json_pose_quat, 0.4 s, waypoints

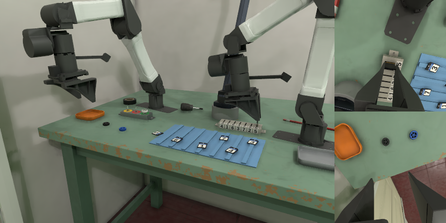R 399 -296 118, -6 -1 -100, -1 100 -1, 75. L 66 145 49, -3 17 -98, 98 20 0, 23. Camera 808 373 298, -74 -60 -30, -63 78 -2
{"right": {"position": [0.399, -0.296, 0.118], "rotation": [0.029, 0.005, -1.000, 0.004], "gripper": 0.075}, "left": {"position": [0.066, 0.145, 0.049], "rotation": [0.069, -0.629, -0.772, -0.057], "gripper": 0.023}}

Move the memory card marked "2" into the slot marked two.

{"left": {"position": [0.067, 0.135, 0.063], "rotation": [0.067, -0.630, -0.771, -0.055], "gripper": 0.018}}
